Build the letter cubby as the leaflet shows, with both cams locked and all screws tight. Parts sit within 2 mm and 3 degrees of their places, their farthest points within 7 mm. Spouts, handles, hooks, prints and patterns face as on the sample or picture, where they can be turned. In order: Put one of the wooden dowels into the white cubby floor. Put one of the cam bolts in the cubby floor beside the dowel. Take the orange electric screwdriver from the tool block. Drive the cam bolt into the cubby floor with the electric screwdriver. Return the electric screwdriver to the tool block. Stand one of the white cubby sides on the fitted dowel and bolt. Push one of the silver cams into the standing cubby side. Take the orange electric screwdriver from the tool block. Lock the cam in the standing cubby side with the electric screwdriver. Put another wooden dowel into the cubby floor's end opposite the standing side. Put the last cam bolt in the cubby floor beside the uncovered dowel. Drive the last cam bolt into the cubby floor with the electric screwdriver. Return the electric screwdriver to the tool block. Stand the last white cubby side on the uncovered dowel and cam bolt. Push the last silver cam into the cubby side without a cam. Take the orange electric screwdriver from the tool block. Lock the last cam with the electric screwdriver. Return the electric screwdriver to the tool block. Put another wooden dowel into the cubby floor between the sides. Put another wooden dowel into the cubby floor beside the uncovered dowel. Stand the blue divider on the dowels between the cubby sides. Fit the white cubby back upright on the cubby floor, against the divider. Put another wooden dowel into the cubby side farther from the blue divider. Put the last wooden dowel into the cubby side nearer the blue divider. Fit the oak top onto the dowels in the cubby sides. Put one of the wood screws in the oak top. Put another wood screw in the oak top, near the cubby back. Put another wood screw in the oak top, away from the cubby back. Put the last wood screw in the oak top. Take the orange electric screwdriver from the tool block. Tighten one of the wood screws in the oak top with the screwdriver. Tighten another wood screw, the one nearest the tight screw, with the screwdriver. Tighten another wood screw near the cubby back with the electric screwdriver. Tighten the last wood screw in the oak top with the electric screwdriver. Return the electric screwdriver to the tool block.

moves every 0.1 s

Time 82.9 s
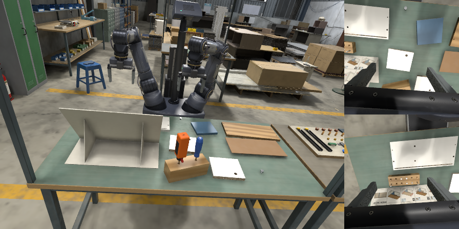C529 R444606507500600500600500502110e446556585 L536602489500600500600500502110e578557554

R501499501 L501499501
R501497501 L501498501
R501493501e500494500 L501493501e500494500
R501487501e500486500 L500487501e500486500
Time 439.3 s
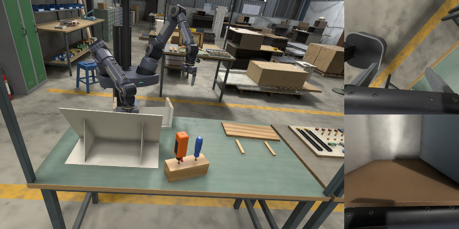C529 R457665483500600500596500528022e408572535 L543628590499600500560500420104e516519645

hold
hold
hold
hold
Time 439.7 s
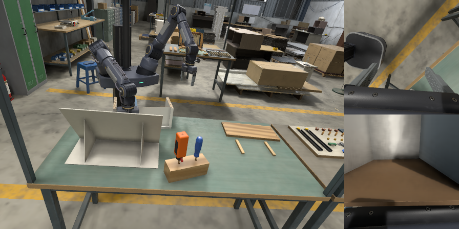C529 R457665483500600500596500528006e408572535 L543628590499600500560500420104e516519645

hold
hold
R499487500
R499473501
R500462502500501500500
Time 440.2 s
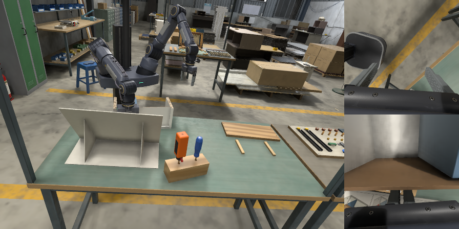C529 R457659483500600500596500528006e407568536 L543628590499600500560500420104e516519645

R503457504500502500500
R510452508500503500500
R517449514501504500500
R525451520501505500500
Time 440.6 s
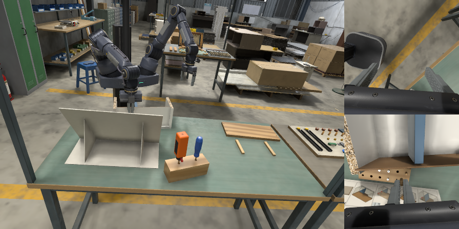C529 R461639487500600500597500523006e408558541 L543628590499600500560500420104e516519645

R531456525500505500500
R535462528500505500500
R539467530500505500500e521492513
R542473532500505500500
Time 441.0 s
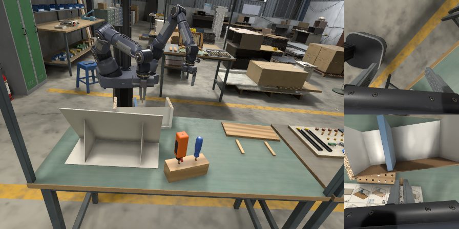C529 R476622498500600500599500516006e416551547 L543628590499600500560500420104e516519645

R543478533500505500500
R545482535500504499500
R546487535500504499500
R546494536500505500500
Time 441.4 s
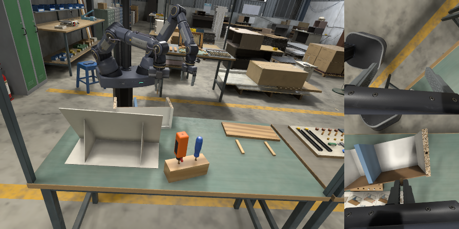C529 R496614513500600500600500509006e429550555 L543628590499600500560500420104e516519645

R544502535500505500500
R536513528500504500500
R524523519500503500500
R512527510500502499500
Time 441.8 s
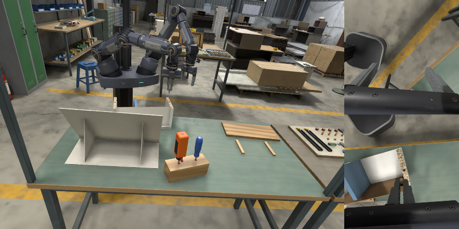C529 R512620526499600500600501503006e442557561 L544628591499600499560500420104e516519645

R503525504
R498515501
hold
hold
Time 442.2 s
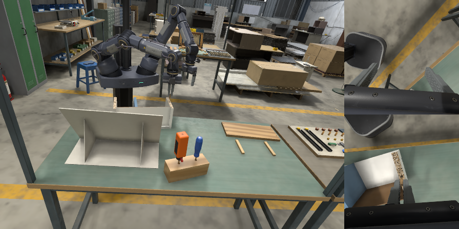C529 R513627527500600500600500502006e442559560 L543628590499600500560500420104e516519645

hold
R499499500
hold
R499503500
R498509498
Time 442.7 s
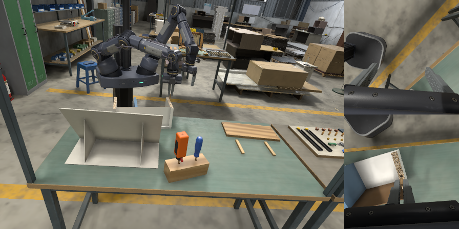C529 R513627526500600500600500502006e442559560 L544628591499600499560500420104e516519645

R498513498
R498512499
R499509501
R499507501500500500500
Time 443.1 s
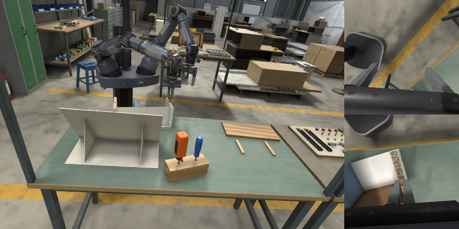C529 R513633526500600500600500502006e442561560 L544628590499600500560500420104e516519645

R498505501
R498502500
hold
hold
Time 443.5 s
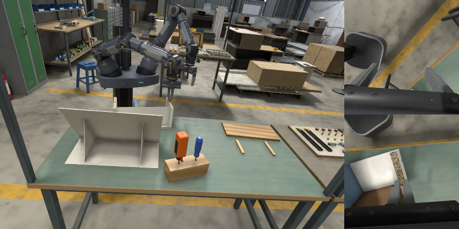C529 R513634526500600500600500502006e443562559 L543628591499600499560500420104e516519645

R499505500
R499508500
R499510500
R499512500
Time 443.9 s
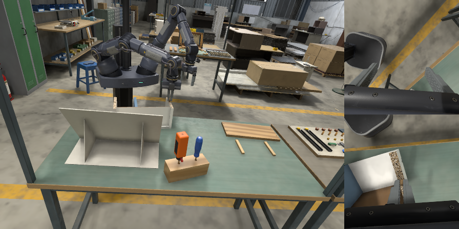C529 R513636526500600500600500502006e443563559 L543628591499600499560500420104e516519644

R499513500
R499514500
hold
R499510500
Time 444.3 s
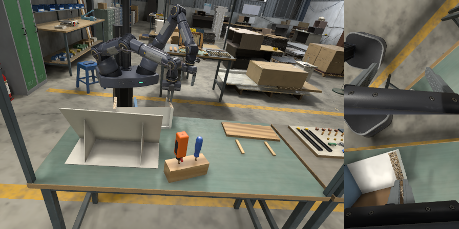C529 R513637526500600500600500502006e443564559 L543628591499600499560500420104e516519644

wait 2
R499504500
R499500500500500500510
R499499500
R498499500500500500500
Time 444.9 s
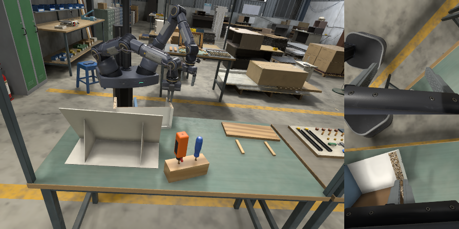C529 R513637526500600500600500502006e443564559 L544628590499600500560500420104e516519645

hold
hold
hold
R499497501
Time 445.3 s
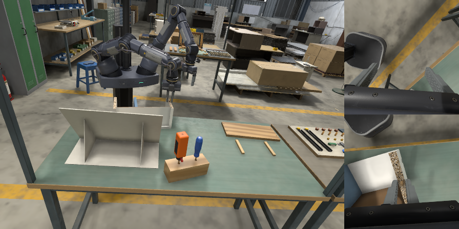C529 R513637526500600500600500502016e443563559 L544628591499600499560500420104e516519645

R500491501
R500485502
R499488502
hold
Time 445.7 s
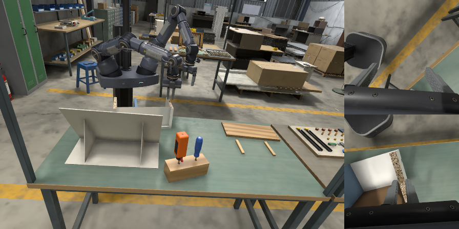C529 R513633526500600500600500502016e443562560 L543628591499600499560500420104e516519645

hold
R499500500500500500484
hold
hold
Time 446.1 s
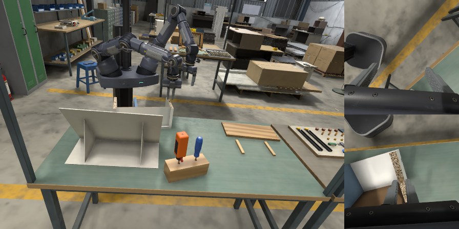C529 R513633526500600500600500502016e443562560 L544628590499600500560500420104e516519645

hold
hold
hold
R498500501
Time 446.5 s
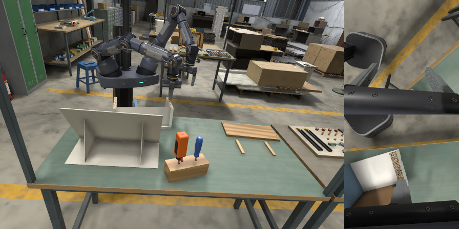C529 R513633526500600500600500502000e443562560 L543628591499600499560500420104e516519645

R498504501
R498509501
R499512501
R499511500e499509495
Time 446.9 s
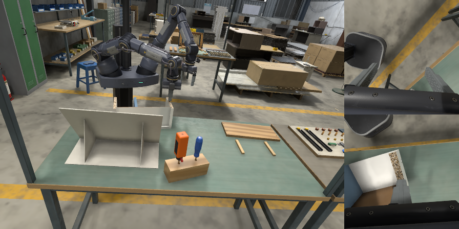C529 R513635526500600500600500502000e443563559 L543628591499600499560500420104e516519645

R499515500e500510495
R499519500
R499519500
hold
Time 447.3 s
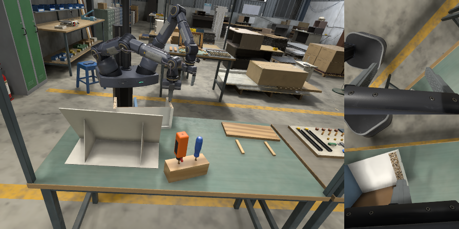C529 R513636526501600500600499502000e443564559 L543628591499600499560500420104e516519644

hold
R499506500
R497493499501500501522
R490479493500500500500
R481469486
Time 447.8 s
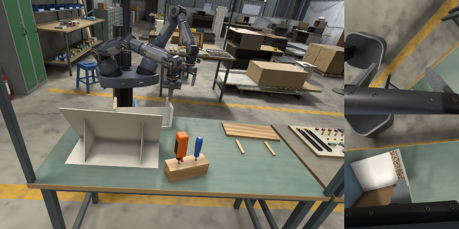C529 R512633524499600501600501502000e442562559 L544628590499600500561500420104e516519644

R468475477
R458486468
R454495463
R455501464
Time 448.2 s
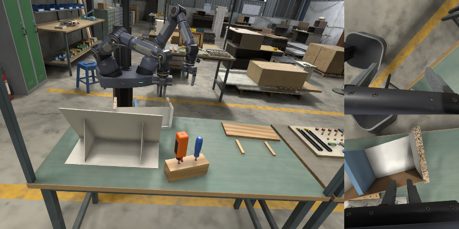C529 R496626511500600500600500502022e430555553 L543628590499600500560500420104e516519645

R455506465
R456510465
R458515466
R458522467e478515482
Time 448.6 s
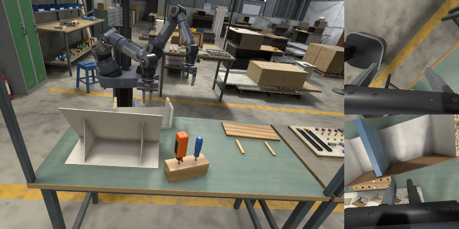C529 R478630495500600501600500502022e420556546 L543628591499600499560500420104e516519645

R462530471
R468536476
R479537484
R490531492
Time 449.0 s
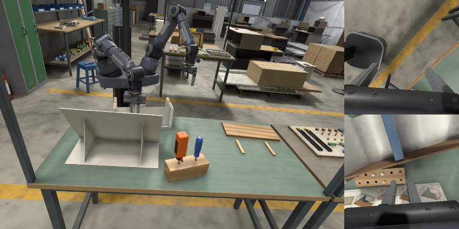C529 R465647484500600501600500502022e413566539 L543628590499600500560500420104e516519645

R496518498
R498505500
hold
hold
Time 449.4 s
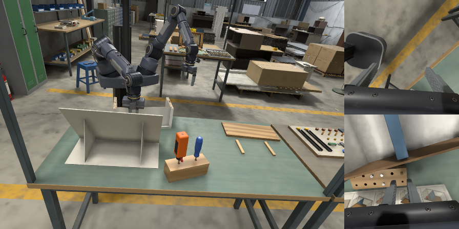C529 R464650483500600500600500502022e413567538 L543628590499600499560500420104e516519645

R500513501
R500526501
R499530502
R499526501
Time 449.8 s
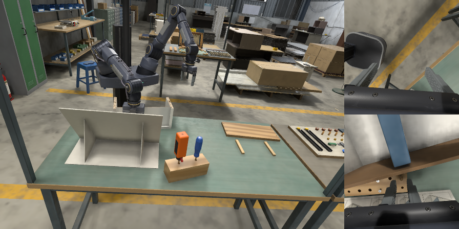C529 R464660484500600501600500502022e414571537 L543628590499600500560500420104e516519645

R499519501499500500500
R499513501
R499506501
hold
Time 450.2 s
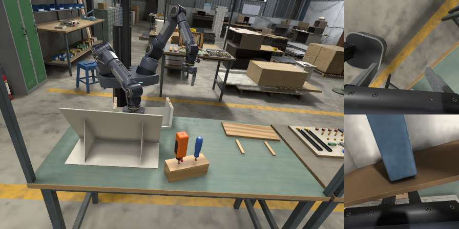C529 R464665483500600500600500502022e415575537 L543628590499600500560500420104e516519645

hold
R499499501500500500478
hold
hold
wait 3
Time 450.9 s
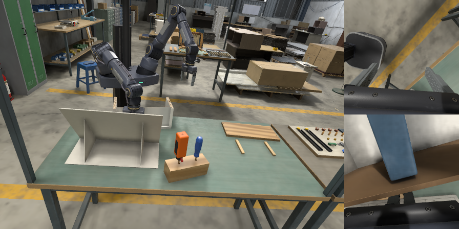C529 R464665483500600500600500502006e415575537 L543628590499600500560500420104e516519645

hold
hold
hold
R500486501
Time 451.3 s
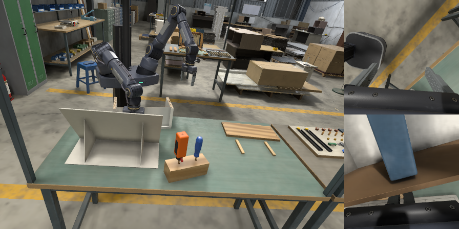C529 R464665483500600500600500502006e415575537 L543628590499600500560500420104e516519645

R499472501
R498462501500502500500
R497457503500504500500
R493450507500505499500
